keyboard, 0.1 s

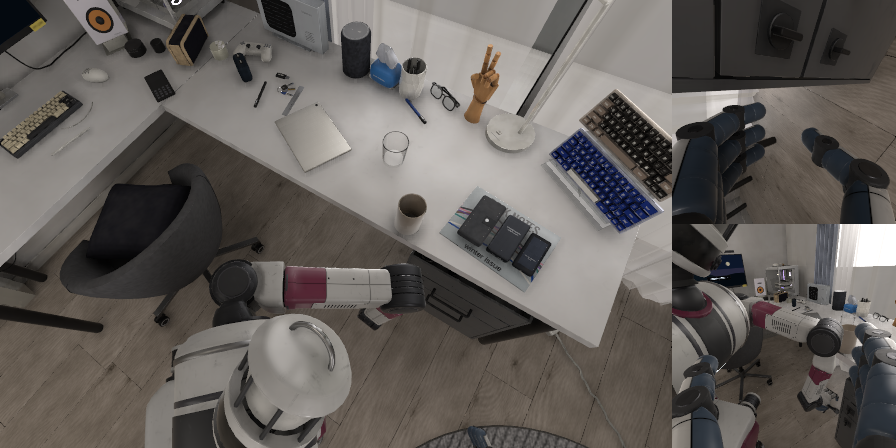R 114 602 -129, -47 7 88, 88 -1 47, 126, tips 0 -75 145, 23 74 147, 0 74 147, -23 74 147. L 121 1197 312, 34 67 66, -23 74 -63, 34, tips 0 26 144, 23 -26 147, 0 -26 147, -23 -26 147. Camera 1250, -6 91 41, 100 7 0

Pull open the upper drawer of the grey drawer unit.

L> d19 r2 s14 e2 l1 x3 thumb 0 2 0 index 0 2 0 middle 0 2 0 ring 0 2 0
